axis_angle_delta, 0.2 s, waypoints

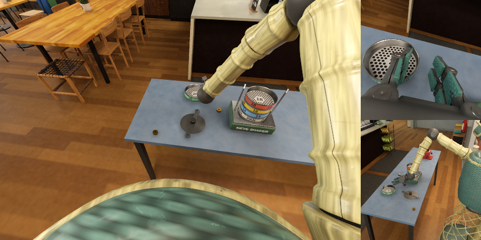R 891 10 102, 85 0 -52, 0 -100 -1, 46. Base. Camera 126 16 702, 62 13 -77, 21 -98 0

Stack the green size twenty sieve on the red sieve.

position: 0.4 0.1 -0.3; rotation: 0.25 -0.70 0.67 0.4
base: 0.0 0.0 0.0
